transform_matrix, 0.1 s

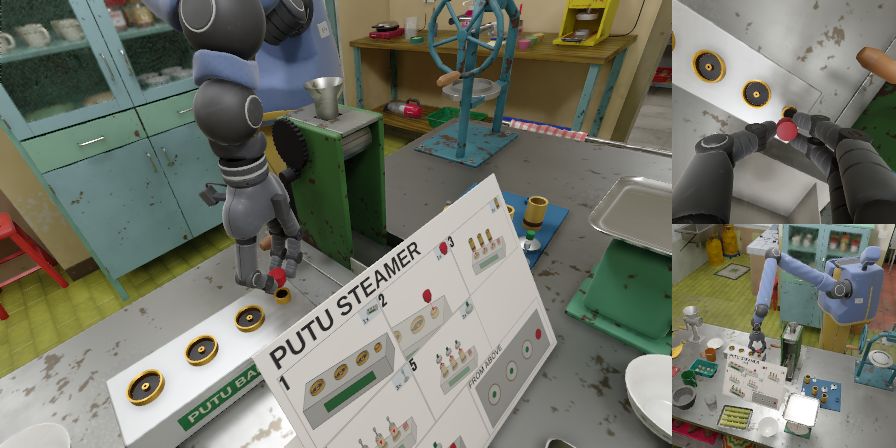R 251 -930 145, 0 0 -100, 18 98 0, 17, tips 0 -20 176, 15 20 178, -15 19 178. Base. Camera 470 -1295 529, -23 77 -59, 97 20 -11
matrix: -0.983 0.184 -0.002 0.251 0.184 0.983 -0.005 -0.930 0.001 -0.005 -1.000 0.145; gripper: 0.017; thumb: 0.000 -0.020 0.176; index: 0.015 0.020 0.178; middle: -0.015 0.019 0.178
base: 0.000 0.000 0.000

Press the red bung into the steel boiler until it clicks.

matrix: -0.983 0.184 -0.002 0.249 0.184 0.983 -0.004 -0.928 0.001 -0.005 -1.000 0.140; gripper: 0.002; thumb: 0.000 -0.009 0.172; index: 0.015 0.011 0.175; middle: -0.015 0.012 0.175
